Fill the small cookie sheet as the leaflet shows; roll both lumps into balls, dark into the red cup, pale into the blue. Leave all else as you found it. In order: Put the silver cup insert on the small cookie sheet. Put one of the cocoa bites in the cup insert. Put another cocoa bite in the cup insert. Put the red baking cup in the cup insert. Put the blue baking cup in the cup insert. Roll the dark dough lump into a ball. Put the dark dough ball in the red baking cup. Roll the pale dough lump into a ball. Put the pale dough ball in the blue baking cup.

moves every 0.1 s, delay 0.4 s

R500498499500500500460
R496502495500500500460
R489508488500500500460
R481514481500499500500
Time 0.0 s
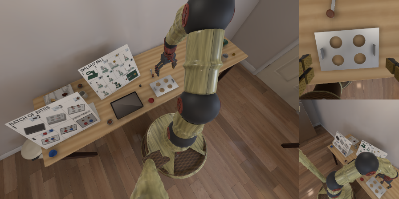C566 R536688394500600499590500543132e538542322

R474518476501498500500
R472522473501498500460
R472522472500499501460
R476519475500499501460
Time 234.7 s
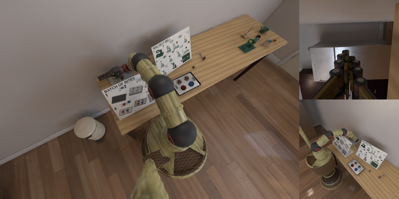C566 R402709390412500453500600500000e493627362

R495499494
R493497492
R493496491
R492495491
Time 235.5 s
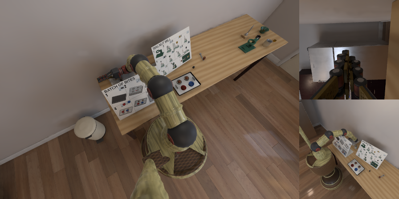C566 R399712388412501453501600500000e491629360

R500500497
hold
R502500500
R501500500
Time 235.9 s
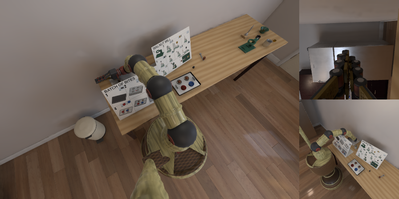C566 R395711385412500453500600500000e489628359

R501500499
R501499499
R502499498
R506498492
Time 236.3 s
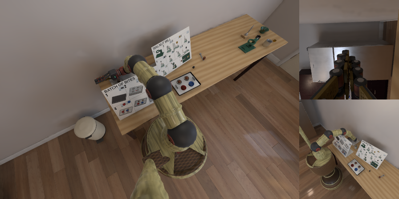C566 R395711385412501453500600500000e489628359

R509498485
R504498485
R495498489
R485498497
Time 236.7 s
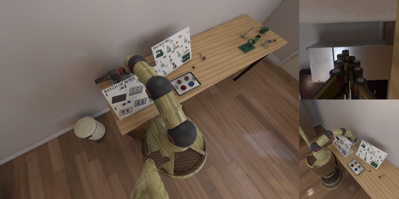C566 R395712385412501453501600500000e489629359

R481498504
R486498509
R495498511
R510497510
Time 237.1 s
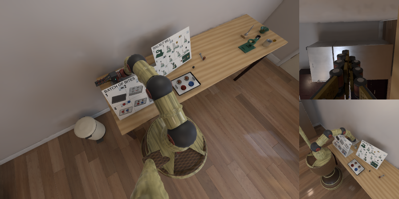C566 R395712379411501454501600500000e488626358

R523497508
R532497506
R531498507
R520499510
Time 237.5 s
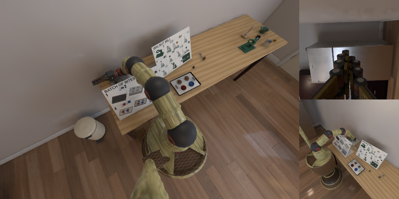C566 R389712382412501453501600500000e486630357

R506498514
R490498516
R481499515
R480498506
